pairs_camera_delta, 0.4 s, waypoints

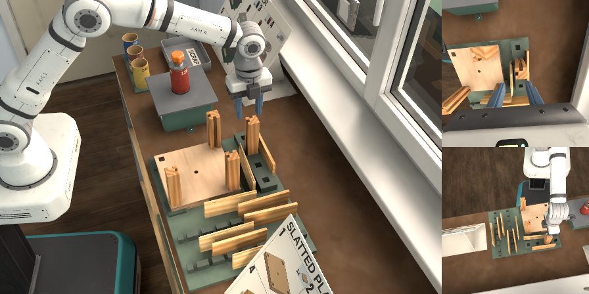R 74 -94 1349, 3 72 70, 95 -24 20, 44. Camera 1138, -2 -68 -73

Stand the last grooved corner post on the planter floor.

position x=+17 y=-2 z=+18 rotation rx=+3.3 ry=-0.6 rz=+0.5
